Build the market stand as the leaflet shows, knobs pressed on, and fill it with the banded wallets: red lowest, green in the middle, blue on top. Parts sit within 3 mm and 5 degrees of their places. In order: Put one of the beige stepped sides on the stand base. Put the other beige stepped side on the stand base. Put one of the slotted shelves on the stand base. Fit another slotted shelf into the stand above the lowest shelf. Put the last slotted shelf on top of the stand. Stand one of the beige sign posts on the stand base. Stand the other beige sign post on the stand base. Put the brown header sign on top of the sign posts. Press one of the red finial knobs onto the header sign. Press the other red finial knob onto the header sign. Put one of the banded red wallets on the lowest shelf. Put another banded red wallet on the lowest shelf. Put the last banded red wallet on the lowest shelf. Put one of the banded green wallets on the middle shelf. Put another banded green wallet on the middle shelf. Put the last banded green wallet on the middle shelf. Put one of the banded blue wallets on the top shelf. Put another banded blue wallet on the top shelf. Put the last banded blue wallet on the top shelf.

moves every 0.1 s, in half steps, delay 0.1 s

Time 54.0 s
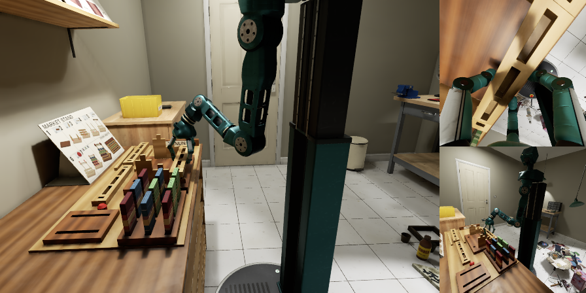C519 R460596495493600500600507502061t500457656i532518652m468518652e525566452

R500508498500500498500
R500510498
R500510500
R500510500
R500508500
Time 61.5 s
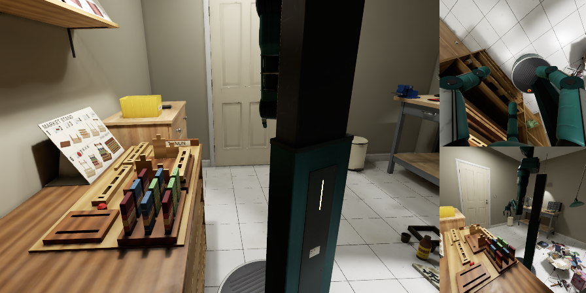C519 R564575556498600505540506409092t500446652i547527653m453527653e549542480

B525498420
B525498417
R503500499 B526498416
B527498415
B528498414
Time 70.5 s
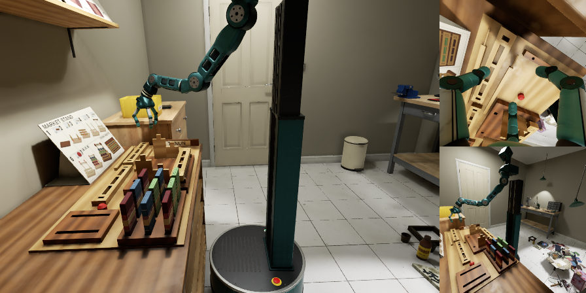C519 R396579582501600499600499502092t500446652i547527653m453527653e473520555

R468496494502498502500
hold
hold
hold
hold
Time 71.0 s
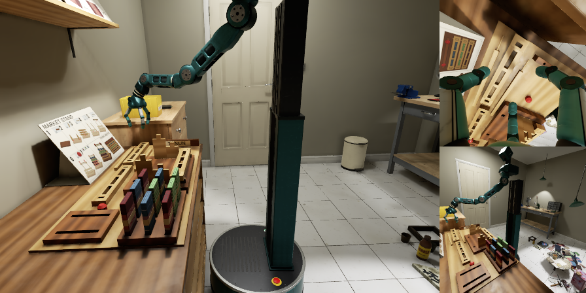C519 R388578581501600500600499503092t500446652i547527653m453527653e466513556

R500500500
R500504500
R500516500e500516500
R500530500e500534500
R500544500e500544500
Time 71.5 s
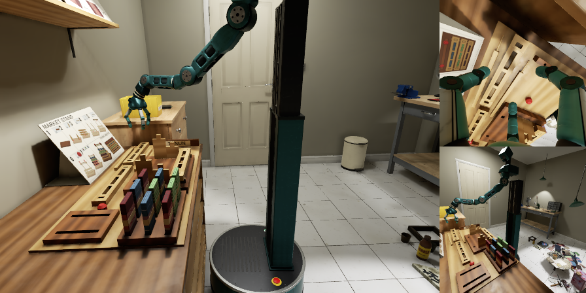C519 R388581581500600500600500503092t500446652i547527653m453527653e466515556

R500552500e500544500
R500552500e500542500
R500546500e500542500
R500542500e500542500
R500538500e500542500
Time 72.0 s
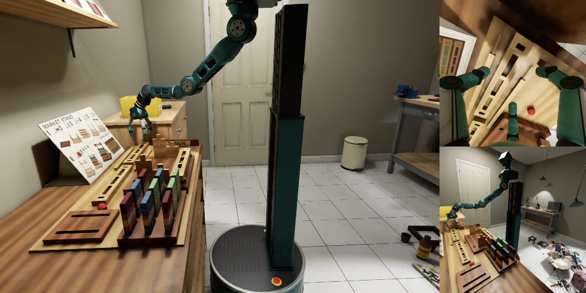C519 R388594581500600500600500503092t500446652i547527653m453527653e466526556

R500540500e500542500
R500538500e500542500
R500530500e502544500
hold
hold
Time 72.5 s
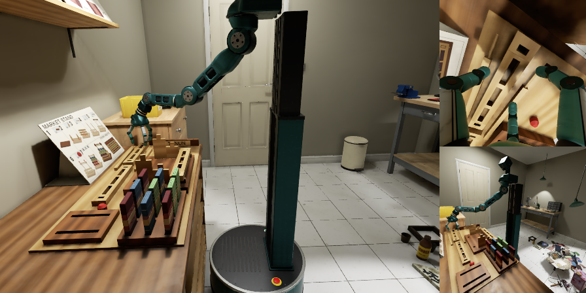C519 R388604581500600500600500503092t500446652i547527653m453527653e466538556

hold
hold
hold
Rt500506500i493496500m507496500
hold
hold
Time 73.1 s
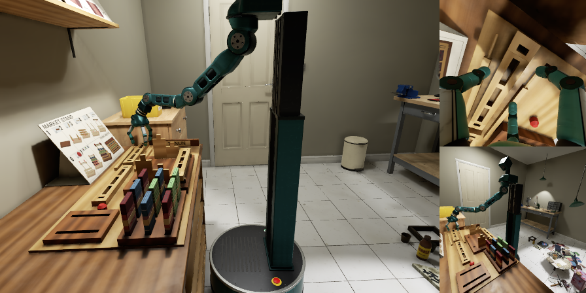C519 R388603581500600500600500503089t500448652i546526653m454526653e466539556

hold
hold
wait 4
R500522498
R500542498
R498544498
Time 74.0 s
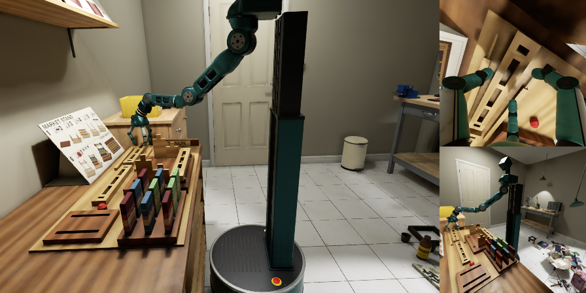C519 R388605581500600500600500503078t500452652i540523653m459523653e466538556

R498534500
R500518500
hold
R500500500
hold
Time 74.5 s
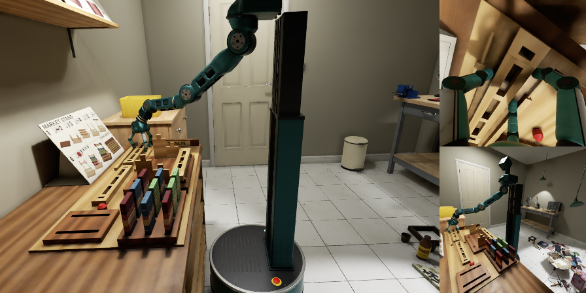C519 R388612581500600500600500503078t500452652i540523653m459523653e464536557

hold
Rt500511500i492495500m509495500
Rt500514501
Rt500514501
Rt500513501i492496499m507496499
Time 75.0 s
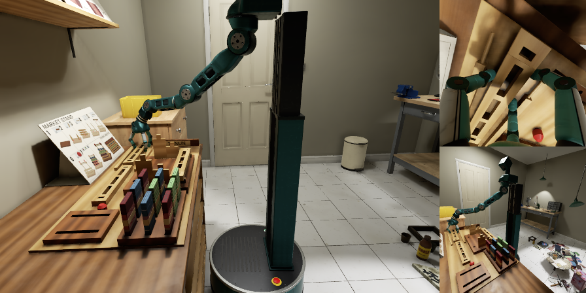C519 R388612581500600500600500503067t500458653i536521653m464521653e464536557

Rt500516500i489494498m511494498
Rt500517498i486492496m514492497
Ri485492496m515492496
hold
Ri486492496m515492496
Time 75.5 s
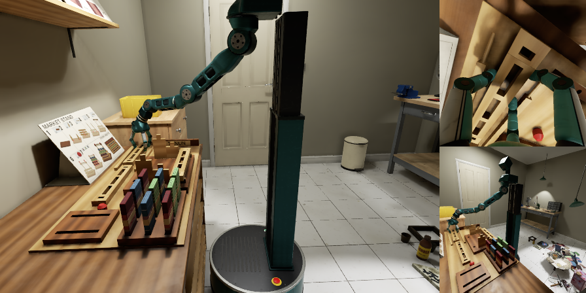C519 R388612581499600500600501503063t500459656i534519653m466519653e464536557

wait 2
R500482500500498498500
R500456500502496498500
R498428498510488501500
R502414494518478499500
R504408494526468498500
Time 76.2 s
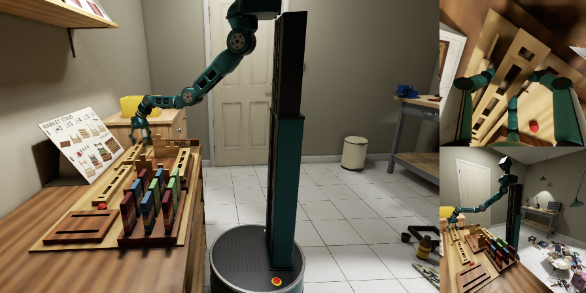C519 R387604581500600504600500508060t500457657i531518652m470517653e466539555

R504408494532460498500
R504416492536456498500
R504422492538454498500
R504426492540454498500
R505432490540454498500
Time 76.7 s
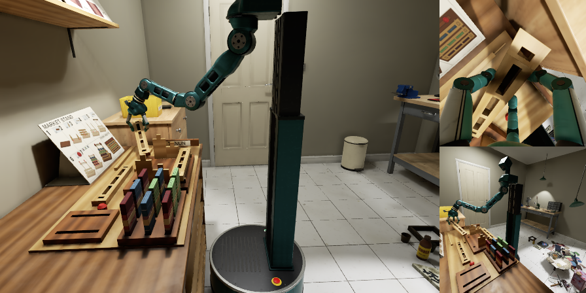C519 R389580580494594533591492541059t500457657i531518652m470517653e469544549

R505438488540454498500
R507444486538454496500
R507450486538454496500
R507454484538454496500
R507460484538456496500
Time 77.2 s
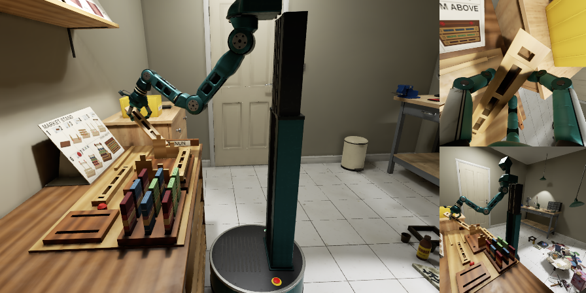C519 R390564578474577558566470569059t500457657i531518652m470517653e472547543

R509466483538456496500
R511474481540456494500
R513482479540454494500
R515488479538454494500
R515494479539456492500
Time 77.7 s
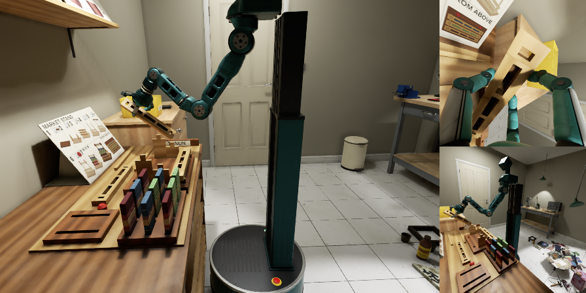C519 R392555573449554567533441574059t500457657i531518652m470517652e479553539

R517500479541456492500
R519504477541454492500
R522508475539454492500
R522510473539454490500
R524512473539456490500
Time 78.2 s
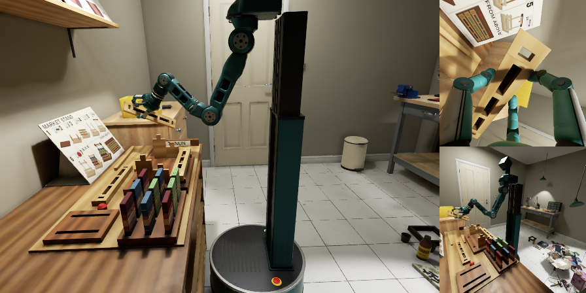C519 R396555567425536556500416554059t500457657i531518652m471517652e491560536

R524514473539456490500
R524514473541454490500
R524512471541454490500
R524512471539454492500
R524510473539454492500
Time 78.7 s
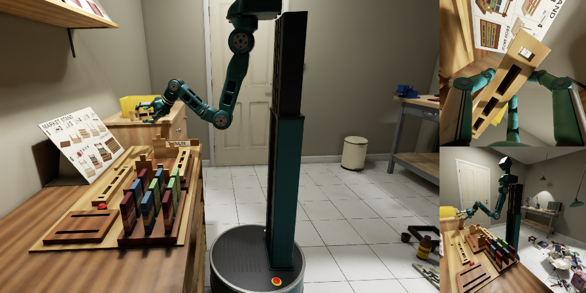C519 R402558559409527531476404515058t500456657i531518652m471517652e503564534

R522506475541454492500
R520500475541456492500
R520500475541456492500
R517496479541456492500
R515494481542456495500
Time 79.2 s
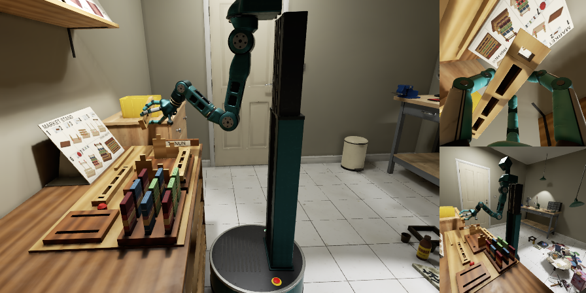C519 R407560551404528500473409469058t500456657i531518652m471517652e511566534

R515492483542456495500
R515492483542456495500
R515490483542456495500
R515492483542456495500
R515494483543458493500
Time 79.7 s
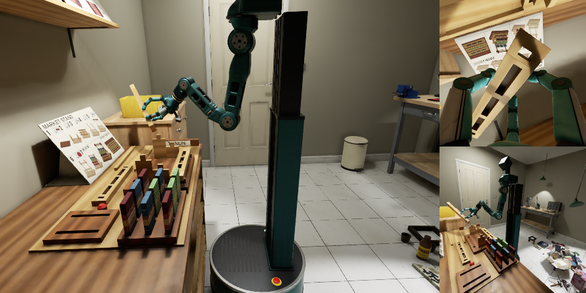C519 R412558545412539474490430429058t500456657i531518652m471517652e510566535

R515494483545458493500
R517498481545456493500
R519500479542456495500
R521502477540456494500
R524504475541456492500
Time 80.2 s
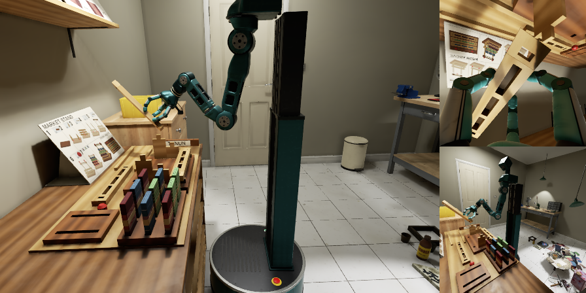C519 R417558540429558461520463409058t500456657i531518652m471517652e507565535

R524508471541456492500
R526510468541456492500
R528514466539456492500
R532514464539454492500
R534516464539454492500
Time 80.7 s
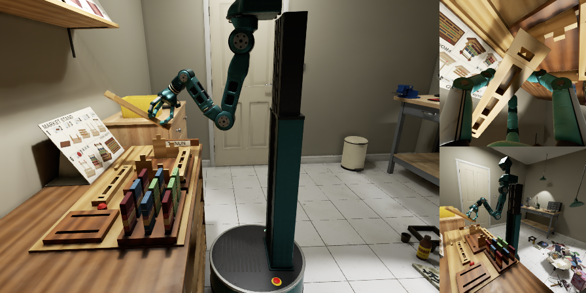C519 R424561532451578461556494417058t500456657i531518652m471517652e505565534

R534518462537454492500
R534518462537454492500
R536518462536452494500
R536520464534452494500
R538522464534452494500
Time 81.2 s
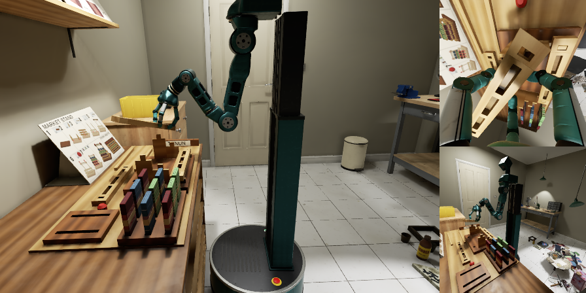C519 R434566522472593476586513450058t500456657i531518652m471517652e508565530

R536522466532454496500
R532524472528460498500
R527524478524466497500
R523530481518472497500
R515534487512480499500
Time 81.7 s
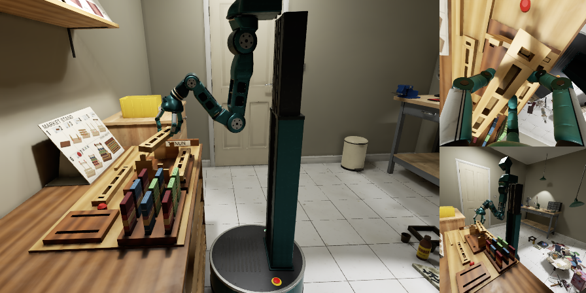C519 R443573515482598496598518492058t500456657i531518652m471517652e516566528

R508536495504488500500
R504532498
R502518500
R500506500
hold
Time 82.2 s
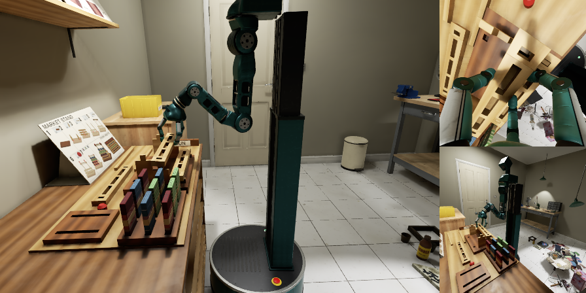C519 R445581513483598499598517503058t500456657i530518652m471517652e523567530

hold
hold
R502500502496498502500
R504500504490496503500
R504504504
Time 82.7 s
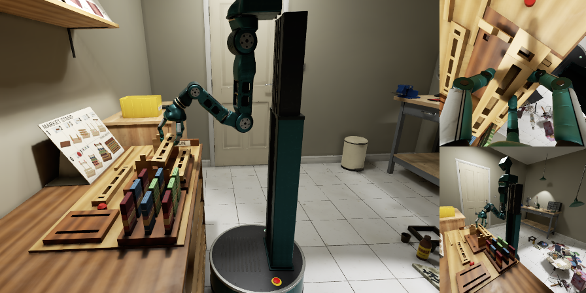C519 R446582513482598497598518504058t500456657i530518652m471517652e524567531

R502508502
R502510500
R500510498
R500510498
R498506500
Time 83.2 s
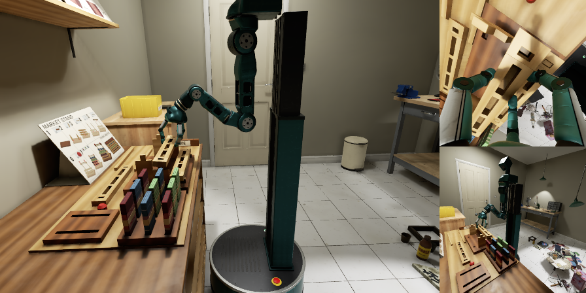C519 R446584513481598495598519504058t500456657i530518652m471517652e527567532

R494502502
R494502502498500498500
R496502500498500494500
R498502500500500492500
R498504500500500492500
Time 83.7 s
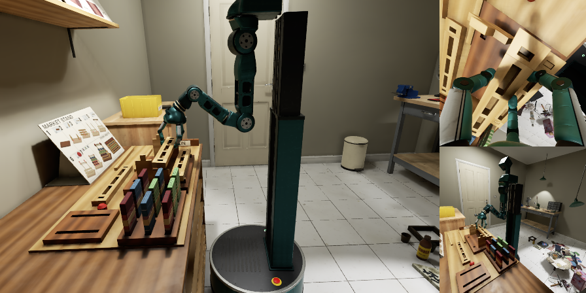C519 R445585513484599494599516504058t500456657i530518652m471517652e526567531

R498504500498500492500
R498504500498500492500
R498504500500500492500
R500504500500500494500
R500506500498500496500
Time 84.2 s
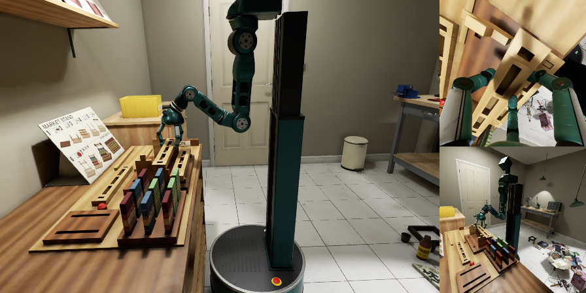C519 R445587513492600495600509504058t500456657i530518652m471517652e521567530

R500510500
R500510500
R502512500
R502510500
R500506500
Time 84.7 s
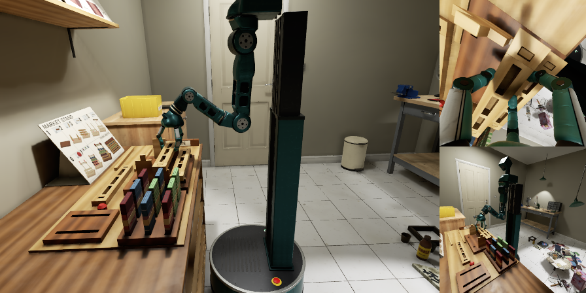C519 R445590513493600494600507504058t500456657i530518652m471517652e522567530

hold
hold
Rt500481498i511506500m489506500
Rt500480498
Rt500478498i512507501m488507501
R500502500t500491498i510506500m489506500
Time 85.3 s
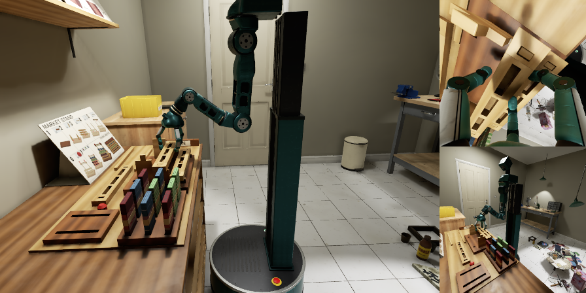C519 R445590513493600494600507504076t500443656i536521652m465520652e522567530

Rt500505498i504502500m495503500
Rt500511499i500500501m499501500
Rt500510499i498499500
Rt500506499i498499500
Rt500504499
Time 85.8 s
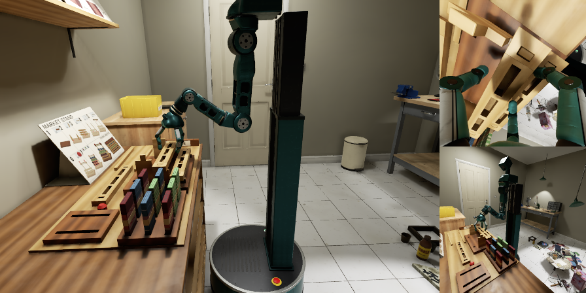C519 R445590513493600494600507504087t500444653i543525652m457525652e523567530

hold
hold
hold
R500478500t500499500i504502500m496502500
R498458500502500500500
R490454495
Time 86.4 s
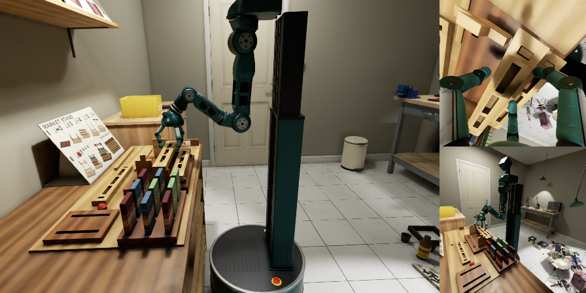C519 R445587513493600494600508504086t500448652i544525652m456525652e522567530

R481462487
R463474476
R446482465502500498500
R427492449504500498500
R416502437504500498500
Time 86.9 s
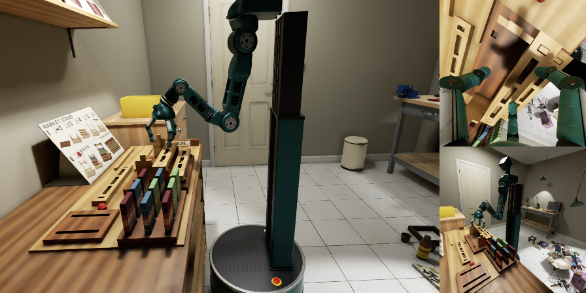C519 R435579507493600496600507504089t500447652i546526652m454526652e508565526

R410520432504500496500
R408538432504500496500
R412554432502500496500
R416562433500500498500
R422558435500500498500
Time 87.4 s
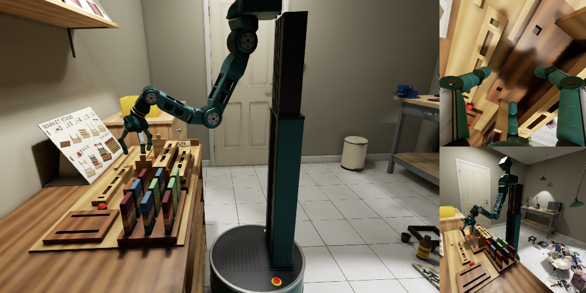C519 R412588489498600500600502505089t500447652i546526652m454526652e488557515

R428550439
R437542448500500500500
R450538459
R467534476
R485530489498500502500
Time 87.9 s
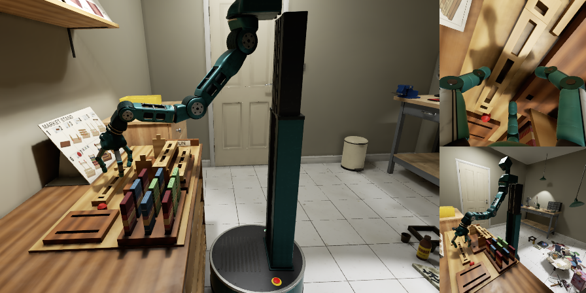C519 R395600476501600501600499505089t500447652i546526652m454526652e472544506

R494518498
R498506500
hold
hold
R500520500
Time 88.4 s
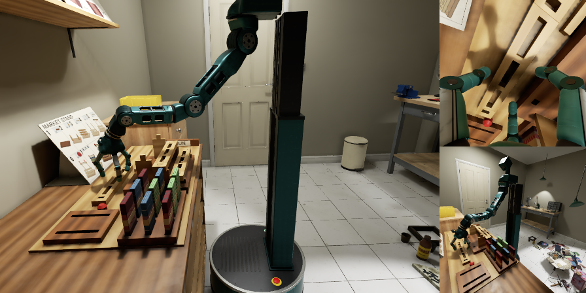C519 R394604475500600500600500505089t500447652i546526652m454526652e470542504

R502540500
R502542500
R500532500
R500518500
hold
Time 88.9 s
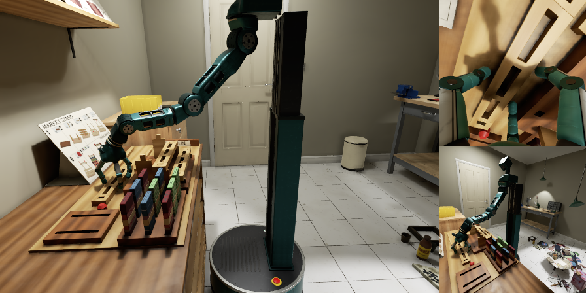C519 R394612475500600500600500505089t500447652i546526652m454526652e470541504

hold
Rt500510500i491495500m509495500
Rt500515501i488493500m512493500
Rt500514501i489494500m512493500
Rt500514501i493496500
Rt500514501i492495500m508496500
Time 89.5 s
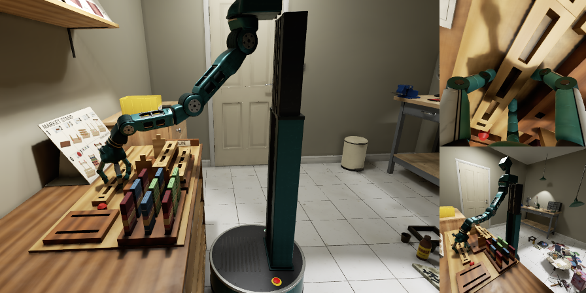C519 R394612475500600500600500505068t500458653i537521652m464521653e470541504

Rt500516499i489494499m511494499
Rt500517498i488493499m513493498
Ri486492497m515492496
Ri485492496
Rm514492496
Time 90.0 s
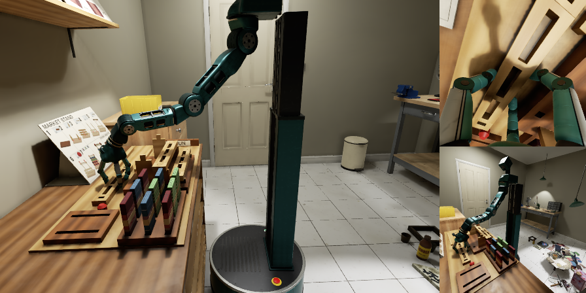C519 R394612475499600500600501505064t500459656i535520654m466520654e470541504

hold
hold
R500484502
R504462502
R513440509500500502500
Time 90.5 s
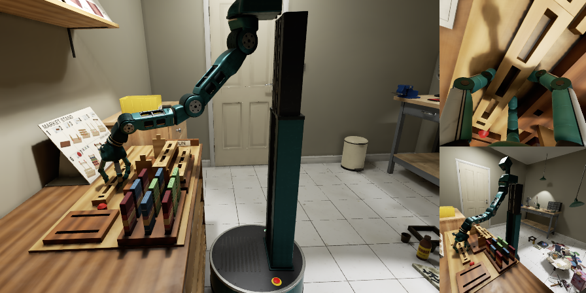C519 R394610475500600500600500505060t500457657i532518653m469518653e470542504

R529428516502502504500
R545420525502504506500
R552412531501504510500
R554410535499502512500
R556408537499500512500
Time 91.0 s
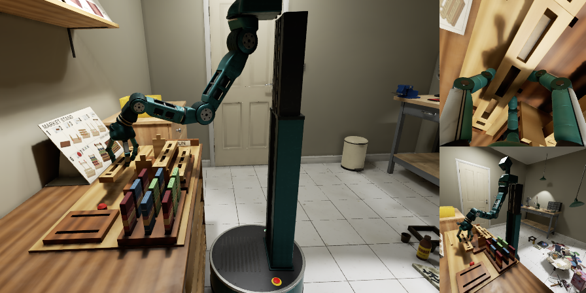C519 R404589481493600500600507502060t500457657i531518653m469518653e481551509

R560410538501500512500
R566418536501498512500
R568436532502498508500
R566452528
R559470522500500498500
